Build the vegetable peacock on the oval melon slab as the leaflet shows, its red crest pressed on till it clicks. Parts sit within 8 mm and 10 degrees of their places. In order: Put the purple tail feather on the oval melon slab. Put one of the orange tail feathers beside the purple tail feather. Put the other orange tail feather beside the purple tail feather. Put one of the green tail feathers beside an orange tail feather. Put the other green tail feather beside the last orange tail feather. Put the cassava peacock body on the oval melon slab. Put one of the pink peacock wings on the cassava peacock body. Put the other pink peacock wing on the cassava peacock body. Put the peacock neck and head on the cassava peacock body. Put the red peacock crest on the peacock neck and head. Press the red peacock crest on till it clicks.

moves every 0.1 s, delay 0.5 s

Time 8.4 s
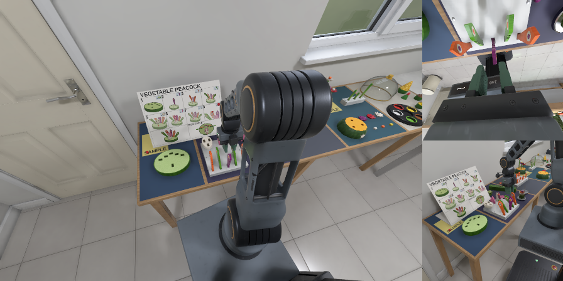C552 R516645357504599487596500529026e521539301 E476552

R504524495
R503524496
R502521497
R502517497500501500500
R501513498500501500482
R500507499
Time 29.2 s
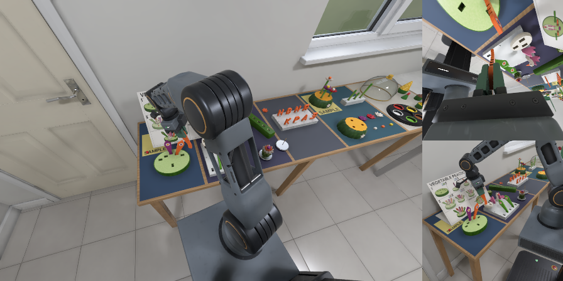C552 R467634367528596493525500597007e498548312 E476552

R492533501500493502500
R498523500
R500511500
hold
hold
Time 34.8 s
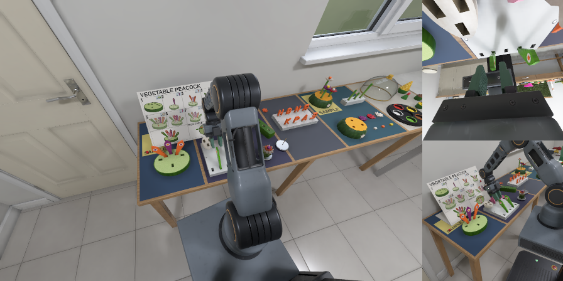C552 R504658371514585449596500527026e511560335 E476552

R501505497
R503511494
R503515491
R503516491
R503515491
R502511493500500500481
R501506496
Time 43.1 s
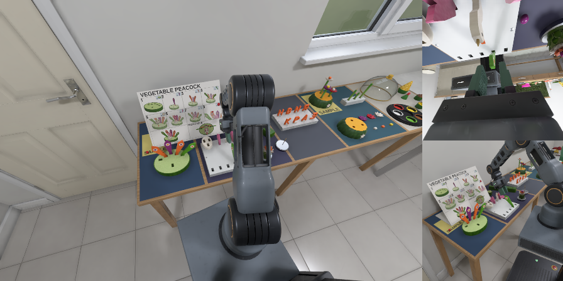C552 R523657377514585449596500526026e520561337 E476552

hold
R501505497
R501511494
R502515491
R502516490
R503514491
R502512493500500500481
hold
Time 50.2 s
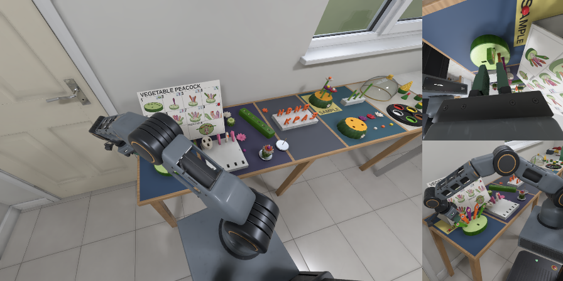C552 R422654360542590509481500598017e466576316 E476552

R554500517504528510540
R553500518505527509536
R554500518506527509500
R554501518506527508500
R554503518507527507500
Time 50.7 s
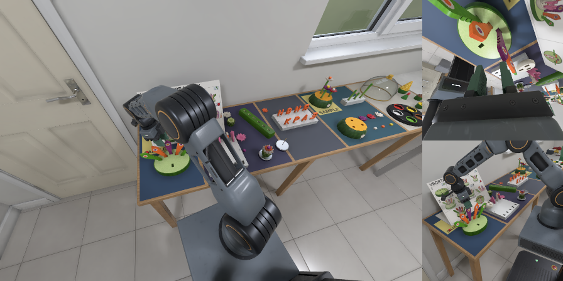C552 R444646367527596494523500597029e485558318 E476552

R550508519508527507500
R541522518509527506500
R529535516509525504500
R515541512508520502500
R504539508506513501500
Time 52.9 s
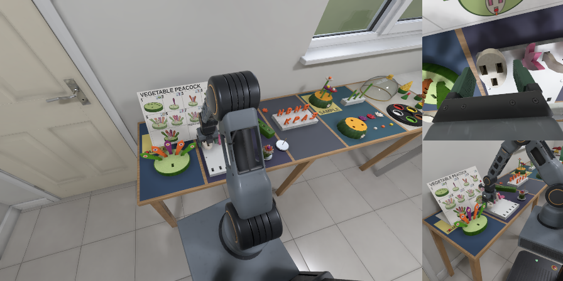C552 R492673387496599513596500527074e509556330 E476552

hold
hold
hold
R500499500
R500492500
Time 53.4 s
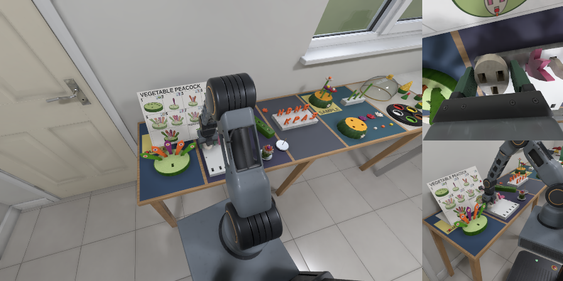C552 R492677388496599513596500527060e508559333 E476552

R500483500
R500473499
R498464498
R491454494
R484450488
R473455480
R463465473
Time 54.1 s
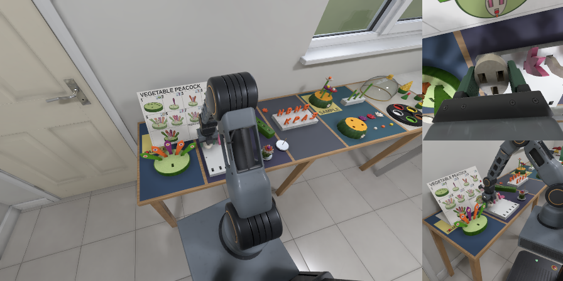C552 R492674388496599513596500527055e508557331 E476552

R456479468
R452491465
R451503465
R453513466500501500500
R459527470
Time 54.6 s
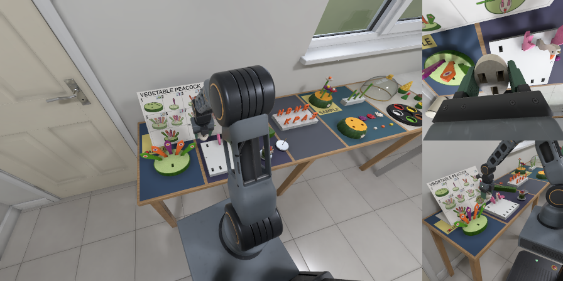C552 R487653384496599513596500527055e510546316 E476552

R466538475
R477543484
R489541492
R496532497
R499521499500500501500
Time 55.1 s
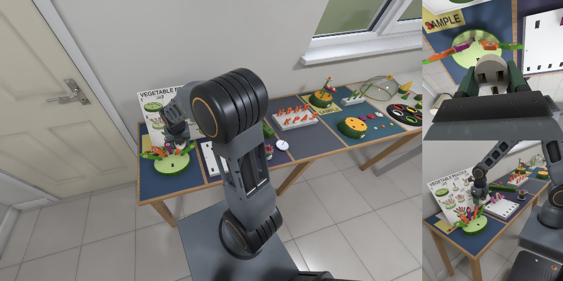C552 R463646366497599513596499527055e503544306 E476552

R500510500
hold
hold
hold
hold
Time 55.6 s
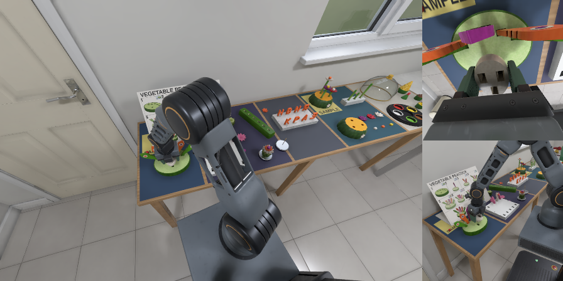C552 R450667356497599513597499526055e490552313 E476552

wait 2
R500501499
R500502499
R500503499
R500504499
R500506499
R500506500
R500505500
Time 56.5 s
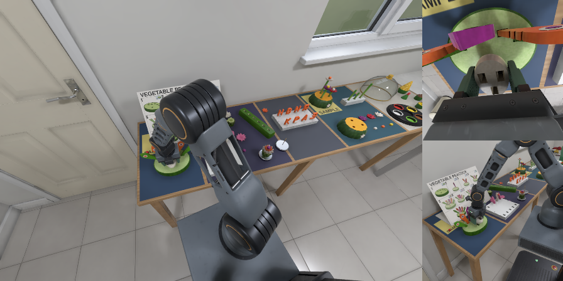C552 R450670356496599513597500526055e489553314 E476552

R501505500
R501505500
R500505500
R500505500
hold
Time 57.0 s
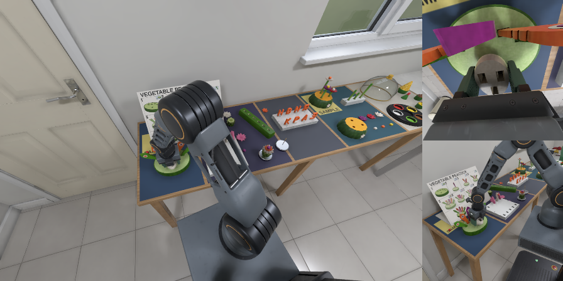C552 R450672356496599513597500526055e488554315 E476552

hold
R500500500500500500513
hold
hold
hold
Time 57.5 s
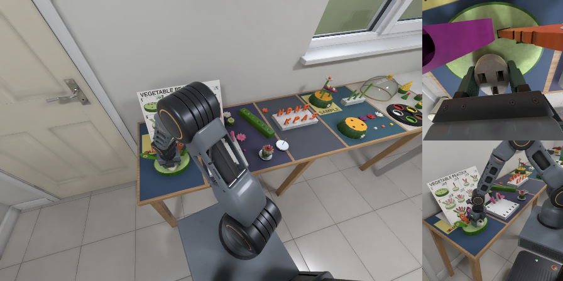C552 R450675356496599513597500526055e486556316 E476552

hold
R500495500
R500486499500500500460
R501474499499500500460
R502463500498500499460
R509456506496500499500
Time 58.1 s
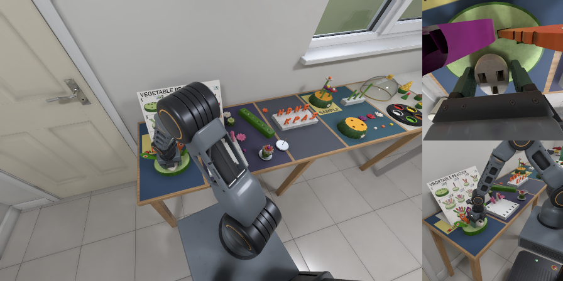C552 R450675356496599513597500526068e486556316 E476552

R521453514495500498500
R534463524494500498466
R545482532493500498500
R550495536493500498500
R552499538494499498500
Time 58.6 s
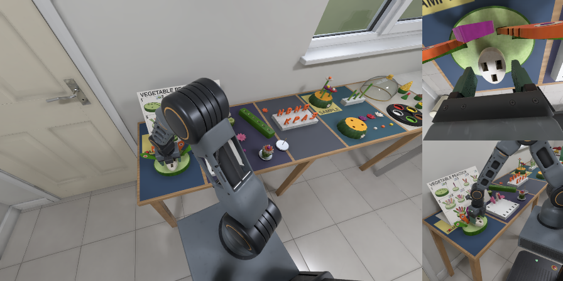C552 R450667356497599513597500526068e491551312 E476552

R553501537494499498500
R553503537494500497500
R553505537494500497500
R553509537494499497500
R547517530495499498500
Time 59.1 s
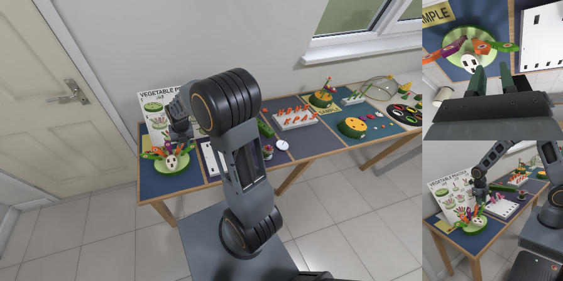C552 R469650369499600501597500526028e504546313 E476552

R536526521496500498500
R522528511
R510524503
R502515500
R500506499
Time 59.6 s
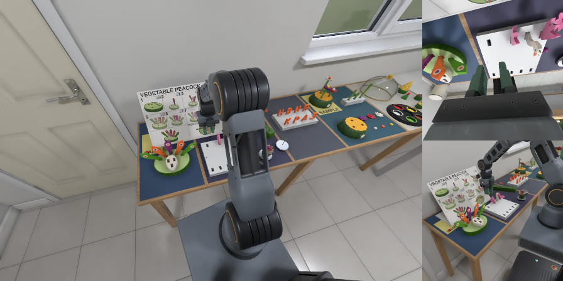C552 R494651387502599490596500527026e512553327 E476552

hold
hold
hold
hold
hold
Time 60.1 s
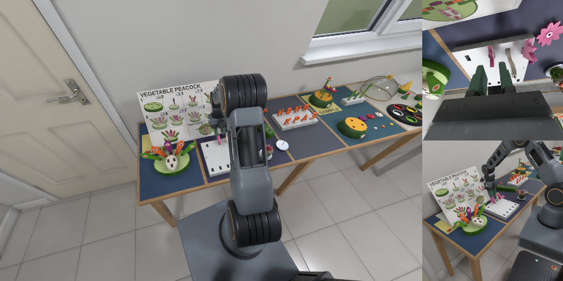C552 R507663394504599485596500527026e515560336 E476552

R500508499499500500500
R501517498
R501520497499500500500
R501517497500500500482
R500510498
hold
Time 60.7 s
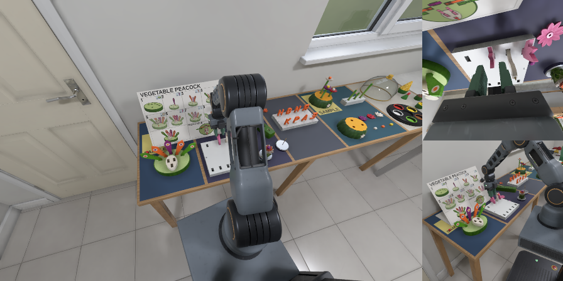C552 R507663394505599486596500527026e515560336 E476552

R500500500
hold
hold
hold
R500500500499500500497
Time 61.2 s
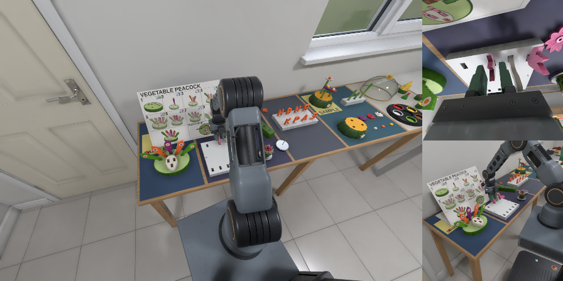C552 R508671393505599485596500527026e515564340 E476552

hold
hold
R500499500
R500491500
R500481500
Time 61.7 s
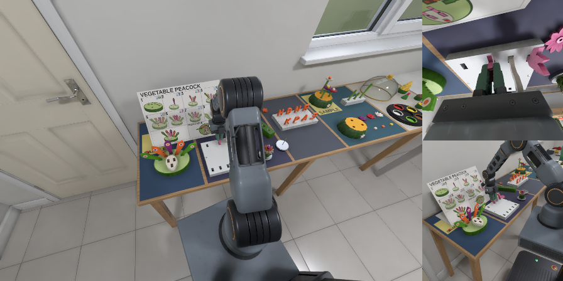C552 R508671393505599485596500527008e515564340 E476552

R498470499
R494462497501500501500
R484455491
R472453484501500500500
R459462477502500500500
R450475472502501500500
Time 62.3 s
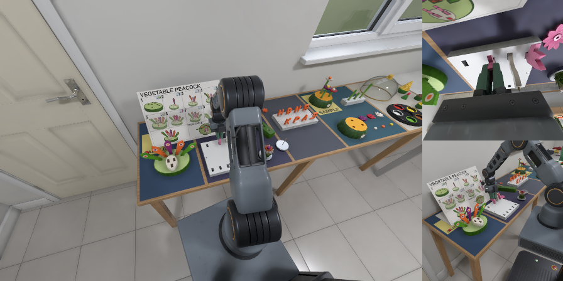C552 R508669393505599484596500527007e515562338 E476552

R445487470502501501500
R443495470
R442500469501500501500
R443503469502500501500
R443506469
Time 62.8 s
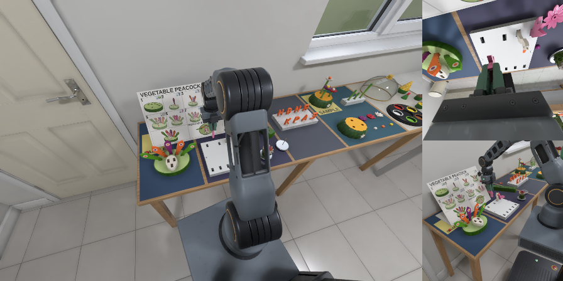C552 R499647388504599486596500527007e512551324 E476552

R445511470502501501500
R455521476
R468527483
R483526492
R494520498
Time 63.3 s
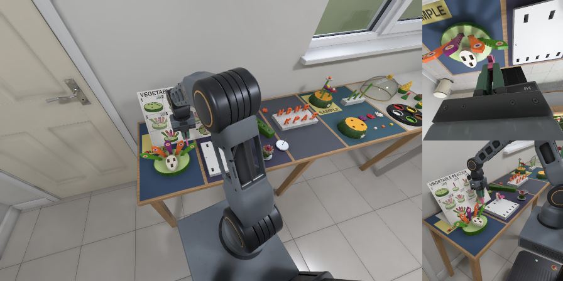C552 R466642370503600491596500527007e503547314 E476552

R500511500
hold
hold
hold
hold
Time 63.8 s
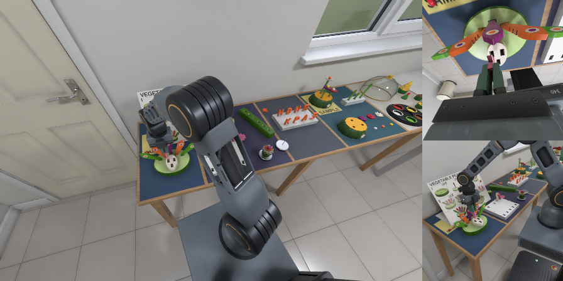C552 R446651359503600493597499526007e491552314 E476552

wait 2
R500501500
R500503500499499500500
R500505500498499499500
R500505500
R500506500
R500506500
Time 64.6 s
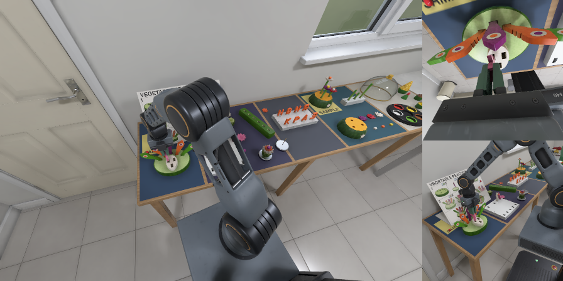C552 R445655359502600492597500526007e490553315 E476552

R500506500
R500505500
R500505500
R500506500
R500505500
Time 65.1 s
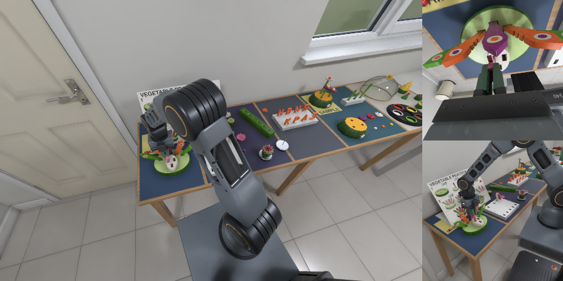C552 R445658359503600491596499527007e489554316 E476552

R500503500
hold
hold
R501500500500500500507
hold
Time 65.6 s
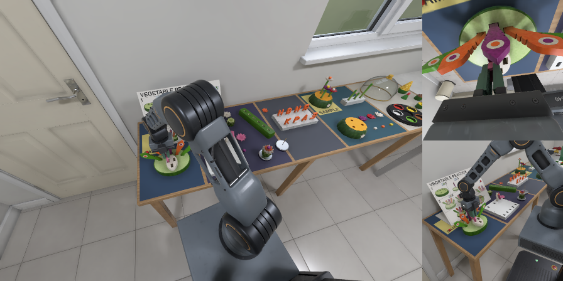C552 R445661359503600491596499527007e488555317 E476552

R500500500
hold
hold
hold
R500498500
R500491500
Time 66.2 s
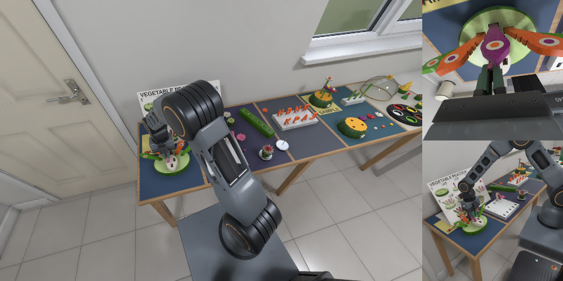C552 R446661359503600491596500527007e488556318 E476552

R500482501
R501472501
R506465503
R521467511
R537475520499500500513
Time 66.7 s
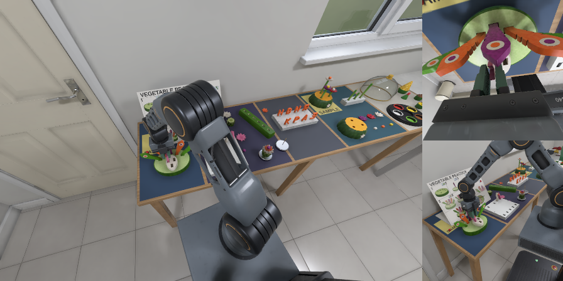C552 R445661359503600491596499527014e488556317 E476552

R548487527
R552496529499500499500
R554500529499500499500
R554500529
R554500530499499499500
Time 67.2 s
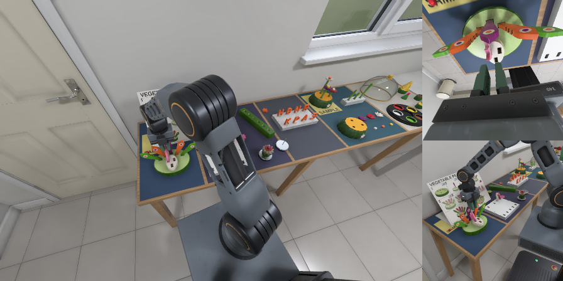C552 R447648360503600491596500527014e495550313 E476552

R555501530498499499500
R555501530
R554501529
R554504529499500499500
R554510528
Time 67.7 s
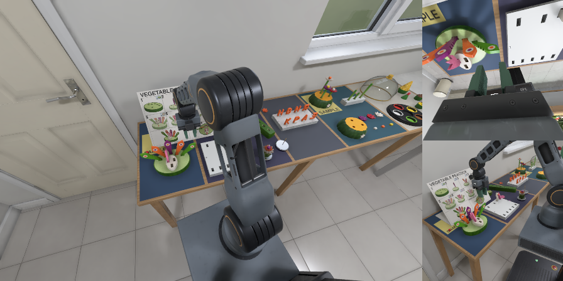C552 R477643376503599489596500526027e506548317 E476552

R552519526499500499500
R546528520
R532535511
R517535503
R506528499
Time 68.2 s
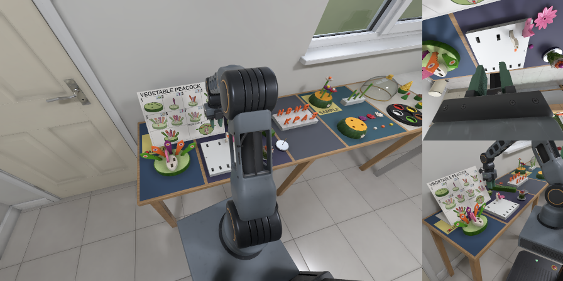C552 R503643390503599487596500527027e516552326 E476552

R502519499
R500510499
R500503499500500500500
hold
hold
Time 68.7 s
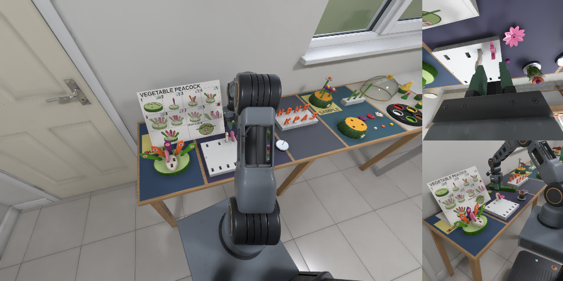C552 R526656400504599485596500527027e524561337 E476552

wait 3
R500508499
R500516498499500500500
R501519497
R501517498500500500481
R500510498
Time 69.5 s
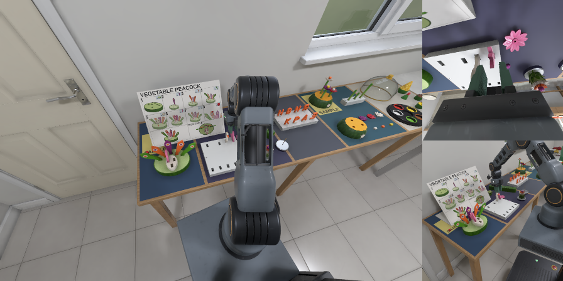C552 R527663400504599485596500527027e524563339 E476552

hold
R500500500
hold
hold
hold
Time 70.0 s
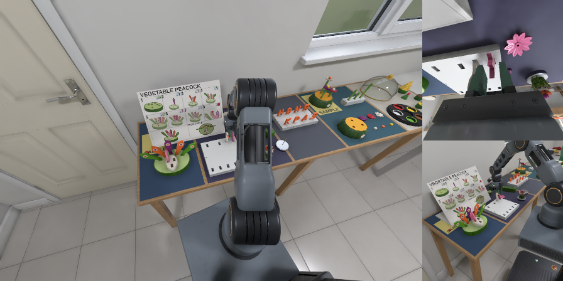C552 R527670399504599484596500527027e524566342 E476552

hold
R500498500
R500492500
R500483500
R500472500
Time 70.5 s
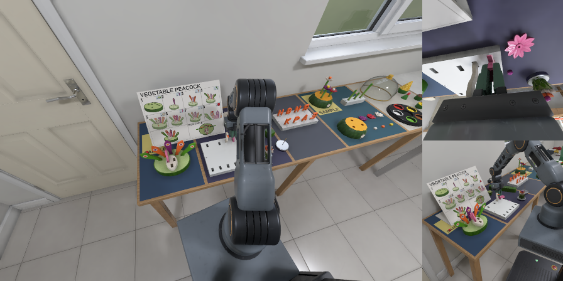C552 R527671398504599484596500527008e524567342 E476552

R499463500
R497452499501500500500
R492446496
R477453488501500501500
R461466480501500501500
R451482475501500500500
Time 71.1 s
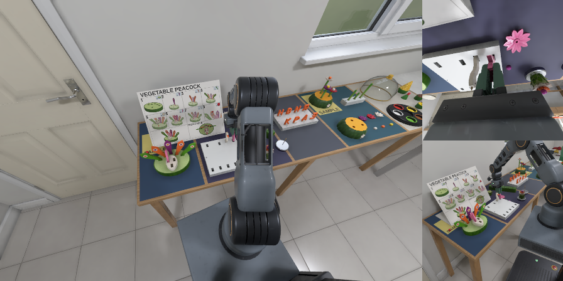C552 R527664398504599484596500527007e524563339 E476552

R446494473502500500500
R444500472
R443501471501500501500
R443501472501500501500
R444501472501501501500
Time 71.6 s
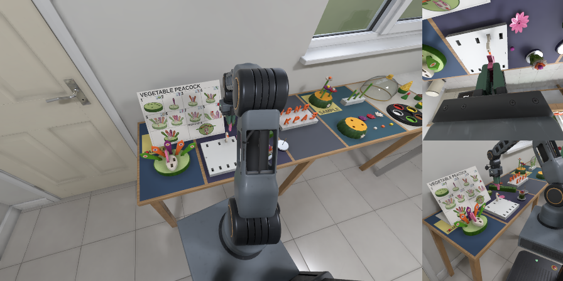C552 R517640394503599487596500527007e520551326 E476552

R444502472501501501500
R444505472501500501500
R445511473501500501500
R449519475501500501500
R462527481501500501500
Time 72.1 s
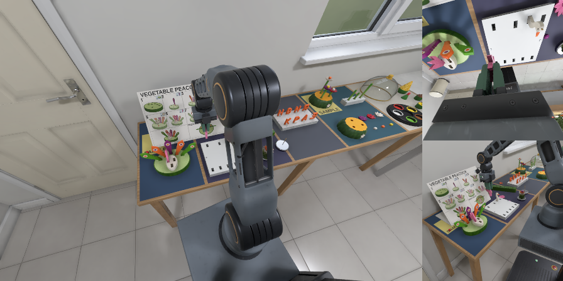C552 R488639379504599490596499527007e511546315 E476552

R476532488
R489528495
R496520499
R500510500
R501504500
